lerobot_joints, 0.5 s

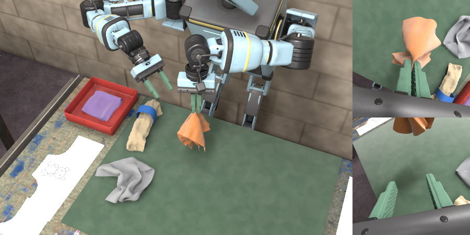R joints 117 60 -78 126 96 -42 1, 476 -103 1064, 34 77 -55, 91 -41 -2, 50. L joints 148 13 -98 74 106 -96 78, 568 68 1141, 20 8 -98, 33 -95 -1, 3. Torso joints 393. Base. Camera 1405 447 2158, -58 -31 -75, -44 90 -3
{"right_j1.pos": 116.9, "right_j2.pos": 60.4, "right_j3.pos": -78.2, "right_j4.pos": 126.1, "right_j5.pos": 96.1, "right_j6.pos": -42.3, "right_j7.pos": 1.0, "right_grip.pos": 45, "left_j1.pos": 148.1, "left_j2.pos": 13.5, "left_j3.pos": -97.5, "left_j4.pos": 73.8, "left_j5.pos": 105.6, "left_j6.pos": -96.3, "left_j7.pos": 77.7, "left_grip.pos": 3, "t1.pos": 392.9, "forward.pos": 0.0, "left.pos": 0.0, "turn_left.pos": 0.0}

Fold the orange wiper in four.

{"right_j1.pos": 118.0, "right_j2.pos": 58.7, "right_j3.pos": -79.0, "right_j4.pos": 127.4, "right_j5.pos": 90.3, "right_j6.pos": -43.0, "right_j7.pos": 8.8, "right_grip.pos": 45, "left_j1.pos": 148.6, "left_j2.pos": 11.6, "left_j3.pos": -99.0, "left_j4.pos": 71.1, "left_j5.pos": 106.1, "left_j6.pos": -99.0, "left_j7.pos": 93.1, "left_grip.pos": 0, "t1.pos": 392.9, "forward.pos": 0.0, "left.pos": 0.0, "turn_left.pos": 0.0}
